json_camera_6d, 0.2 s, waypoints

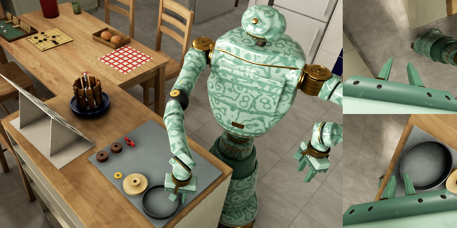R 30 317 1129, -4 74 67, -99 -11 6, 21. L 489 220 1112, -5 75 66, -19 -66 73, 40. Base. Camera 1033, 4 -75 -66
{"right": {"position": [0.030, 0.317, 1.129], "rotation": [-0.118, 0.659, -0.743, -0.992, -0.107, 0.063], "gripper": 0.021}, "left": {"position": [0.489, 0.220, 1.112], "rotation": [-0.980, 0.089, -0.175, -0.190, -0.656, 0.731], "gripper": 0.040}, "base": [0.000, 0.000, 0.000]}

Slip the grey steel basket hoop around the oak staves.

{"right": {"position": [0.029, 0.330, 1.137], "rotation": [-0.118, 0.657, -0.744, -0.992, -0.108, 0.062], "gripper": 0.021}, "left": {"position": [0.489, 0.220, 1.112], "rotation": [-0.980, 0.089, -0.176, -0.190, -0.656, 0.731], "gripper": 0.040}, "base": [0.000, 0.000, 0.000]}
